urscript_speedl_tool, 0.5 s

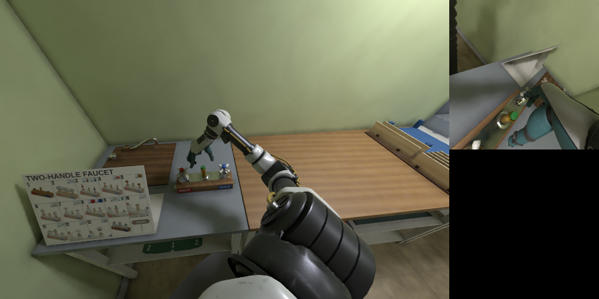R -107 512 478, 0 100 0, -92 0 -40, 76, tips 15 -4 125, 20 98 126, 4 77 123, -10 40 66, -21 39 59. Base. Head -48 42. Camera 689, 0 67 74, 100 0 0

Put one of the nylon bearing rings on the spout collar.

speedl(in_tool([0.001, -0.007, -0.003, 0.00, 0.00, -0.02]), a=5)
rq_move(0)
set_thumb([-0.001, -0.003, 0.000])
set_index([0.003, 0.003, 0.000])
set_middle([0.003, 0.016, 0.000])
set_ring([0.000, 0.000, 0.000])
set_little([0.000, 0.000, 0.000])
set_base([0.000, 0.000, 0.000])
set_head([0.00, 0.00])
